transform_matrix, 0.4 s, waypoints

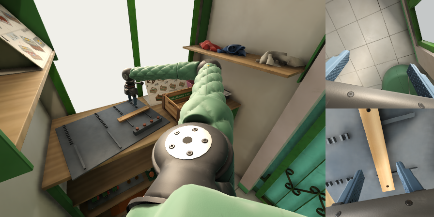R 563 -832 134, 0 0 -100, -86 51 0, 62. L 457 466 51, 6 17 -98, 25 -96 -15, 110. Base. Head -72 34. Camera 84 -86 660, 26 -79 -56, -95 -31 0
right matrix: -0.506 -0.862 0.001 0.563 -0.862 0.506 -0.003 -0.832 0.002 -0.002 -1.000 0.134; gripper: 0.062
left matrix: 0.967 0.246 0.059 0.457 0.234 -0.958 0.165 0.466 0.097 -0.146 -0.985 0.051; gripper: 0.110
base: 0.000 0.000 0.000
head: -1.252 0.596

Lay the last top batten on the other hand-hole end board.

right matrix: -0.506 -0.862 0.001 0.563 -0.862 0.506 -0.003 -0.833 0.002 -0.002 -1.000 0.028
